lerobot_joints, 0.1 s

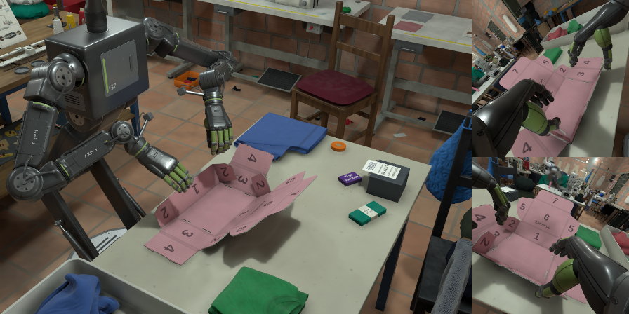R joints 20 48 -49 140 13 -74 75, 376 -109 138, 12 34 -93, 99 -2 12, 85, tips 15 -4 125, 21 97 126, 4 97 125, -13 97 122, -28 97 106. L joints 48 46 -60 128 47 -64 34, 402 64 170, 3 -14 -99, -75 65 -11, 36, tips 15 -22 124, 21 -73 125, 4 -73 125, -13 -73 122, -27 -75 109. Torso joints 437. Base. Camera 1168 -1151 1059, -41 73 -54, 87 50 2
{"right_j1.pos": 20.1, "right_j2.pos": 48.2, "right_j3.pos": -48.6, "right_j4.pos": 139.9, "right_j5.pos": 13.5, "right_j6.pos": -73.7, "right_j7.pos": 75.4, "right_grip.pos": 89, "right_thumb_x.pos": 14.9, "right_thumb_y.pos": -3.6, "right_thumb_z.pos": 124.7, "right_index_x.pos": 21.1, "right_index_y.pos": 96.6, "right_index_z.pos": 125.6, "right_middle_x.pos": 3.8, "right_middle_y.pos": 96.8, "right_middle_z.pos": 125.4, "right_ring_x.pos": -12.6, "right_ring_y.pos": 97.4, "right_ring_z.pos": 121.8, "right_little_x.pos": -28.1, "right_little_y.pos": 97.1, "right_little_z.pos": 106.1, "left_j1.pos": 47.8, "left_j2.pos": 46.3, "left_j3.pos": -60.4, "left_j4.pos": 128.3, "left_j5.pos": 46.8, "left_j6.pos": -64.2, "left_j7.pos": 34.2, "left_grip.pos": 38, "left_thumb_x.pos": 15.3, "left_thumb_y.pos": -21.9, "left_thumb_z.pos": 124.0, "left_index_x.pos": 20.7, "left_index_y.pos": -73.3, "left_index_z.pos": 125.0, "left_middle_x.pos": 4.1, "left_middle_y.pos": -72.6, "left_middle_z.pos": 125.3, "left_ring_x.pos": -12.7, "left_ring_y.pos": -73.2, "left_ring_z.pos": 121.5, "left_little_x.pos": -27.4, "left_little_y.pos": -75.2, "left_little_z.pos": 109.4, "t1.pos": 437.2, "forward.pos": 0.0, "left.pos": 0.0, "turn_left.pos": 0.0}

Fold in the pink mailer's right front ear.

{"right_j1.pos": 15.2, "right_j2.pos": 61.6, "right_j3.pos": -41.2, "right_j4.pos": 135.8, "right_j5.pos": 26.9, "right_j6.pos": -54.5, "right_j7.pos": 77.7, "right_grip.pos": 89, "right_thumb_x.pos": 15.0, "right_thumb_y.pos": -2.7, "right_thumb_z.pos": 124.2, "right_index_x.pos": 21.0, "right_index_y.pos": 96.0, "right_index_z.pos": 125.4, "right_middle_x.pos": 3.8, "right_middle_y.pos": 97.0, "right_middle_z.pos": 125.4, "right_ring_x.pos": -12.6, "right_ring_y.pos": 97.5, "right_ring_z.pos": 121.9, "right_little_x.pos": -28.4, "right_little_y.pos": 96.8, "right_little_z.pos": 106.3, "left_j1.pos": 42.7, "left_j2.pos": 43.3, "left_j3.pos": -61.7, "left_j4.pos": 132.6, "left_j5.pos": 32.1, "left_j6.pos": -68.8, "left_j7.pos": 45.2, "left_grip.pos": 30, "left_thumb_x.pos": 15.3, "left_thumb_y.pos": -25.2, "left_thumb_z.pos": 123.5, "left_index_x.pos": 21.1, "left_index_y.pos": -70.1, "left_index_z.pos": 124.9, "left_middle_x.pos": 4.1, "left_middle_y.pos": -71.3, "left_middle_z.pos": 125.2, "left_ring_x.pos": -12.7, "left_ring_y.pos": -73.1, "left_ring_z.pos": 121.5, "left_little_x.pos": -27.3, "left_little_y.pos": -75.0, "left_little_z.pos": 109.4, "t1.pos": 437.3, "forward.pos": 0.1, "left.pos": 0.1, "turn_left.pos": 0.0}
